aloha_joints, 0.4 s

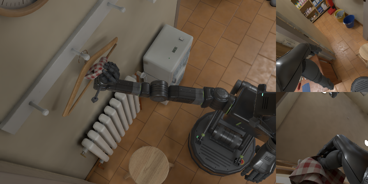R joints 118 61 -15 9 -8 96 -13, 339 -706 1426, 5 -20 98, -23 95 21, 0, tips 15 37 124, 21 49 125, 3 46 125, -13 47 122, -28 49 109. L joints 169 -8 -103 29 126 -115 41, 359 -27 1393, -9 0 -100, -100 0 9, 96, tips 15 12 123, 21 -106 124, 4 -106 125, -13 -107 122, -28 -104 102. Torso joints 192. Camera 661 -285 2447, -28 -22 -93, -52 85 -5
[2.957, -0.144, -1.792, 0.505, 2.193, -2.001, 0.715, 1.00, 0.015, 0.012, 0.123, 0.021, -0.106, 0.124, 0.004, -0.106, 0.125, -0.013, -0.107, 0.122, -0.028, -0.104, 0.102, 2.065, 1.058, -0.268, 0.160, -0.143, 1.669, -0.234, 0.00, 0.015, 0.037, 0.124, 0.021, 0.049, 0.125, 0.003, 0.046, 0.125, -0.013, 0.047, 0.122, -0.028, 0.049, 0.109, 0.192]

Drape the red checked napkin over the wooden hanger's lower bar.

[2.958, -0.144, -1.792, 0.504, 2.193, -2.002, 0.714, 1.00, 0.015, 0.012, 0.123, 0.021, -0.106, 0.124, 0.004, -0.106, 0.125, -0.013, -0.107, 0.122, -0.028, -0.104, 0.102, 1.961, 1.092, -0.298, 0.263, -0.115, 1.588, -0.451, 0.00, 0.018, 0.065, 0.111, 0.019, 0.032, 0.117, 0.005, 0.039, 0.121, -0.013, 0.047, 0.122, -0.028, 0.049, 0.109, 0.192]
